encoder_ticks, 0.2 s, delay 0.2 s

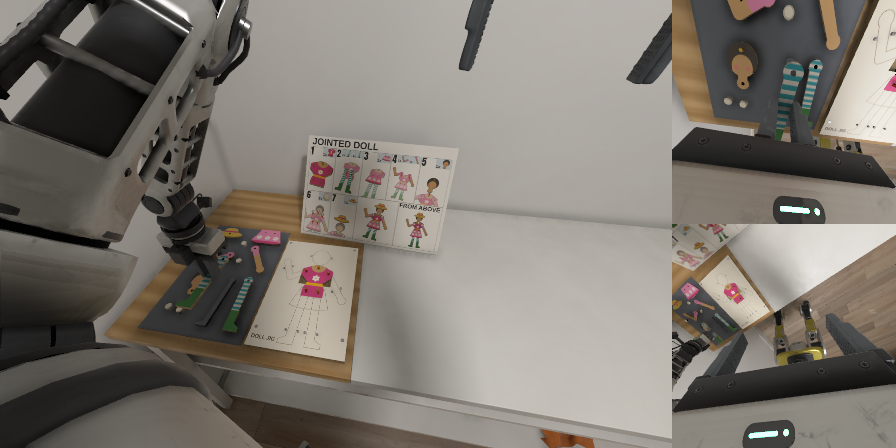R joints 150 -1 -125 62 -24 98 -132, 404 3 1285, 0 0 -100, 0 -100 0, 110. L joints 123 10 135 120 76 33 -93, 268 448 880, 0 0 -100, 28 -96 0, 17. Torso joints 428. Base. Head 29 41. Camera 114 41 1310, 66 37 -65, 49 -87 0
3756,2036,628,2752,1777,3167,544,110,3447,2166,3581,3414,2913,2421,993,17,428,0,0,2048,2380,2513

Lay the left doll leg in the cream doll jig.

3756,2036,628,2752,1776,3167,544,110,3490,2111,3524,3437,2846,2480,1049,9,428,0,0,2048,2379,2512
